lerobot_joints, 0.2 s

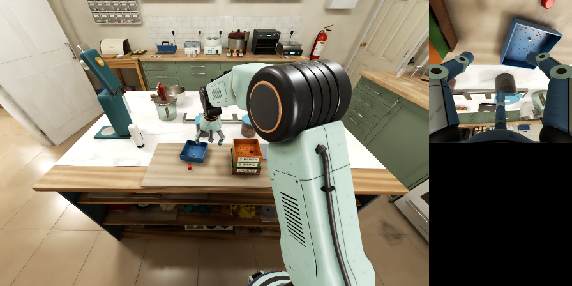R joints 1 23 89 -2 46 -40, 585 -20 147, 27 -4 -96, 74 65 18, 93, tips 0 -56 147, 46 27 147, -46 27 148. Torso joints 282. Base. Camera 49 178 629, 68 -29 -67, -39 -92 0
{"j1.pos": 1.2, "j2.pos": 22.7, "j3.pos": 88.7, "j4.pos": -2.2, "j5.pos": 45.7, "j6.pos": -39.9, "grip.pos": 65, "thumb_x.pos": 0.0, "thumb_y.pos": -56.0, "thumb_z.pos": 147.4, "index_x.pos": 46.5, "index_y.pos": 26.9, "index_z.pos": 147.5, "middle_x.pos": -46.3, "middle_y.pos": 27.1, "middle_z.pos": 147.6, "t1.pos": 281.8, "forward.pos": 0.0, "left.pos": 0.0, "turn_left.pos": 0.0}

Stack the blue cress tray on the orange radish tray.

{"j1.pos": -1.9, "j2.pos": 31.4, "j3.pos": 76.8, "j4.pos": -2.4, "j5.pos": 54.7, "j6.pos": -43.8, "grip.pos": 100, "thumb_x.pos": 0.0, "thumb_y.pos": -85.6, "thumb_z.pos": 144.5, "index_x.pos": 73.6, "index_y.pos": 42.9, "index_z.pos": 144.0, "middle_x.pos": -74.5, "middle_y.pos": 42.7, "middle_z.pos": 144.1, "t1.pos": 281.8, "forward.pos": -0.1, "left.pos": 0.0, "turn_left.pos": 0.0}
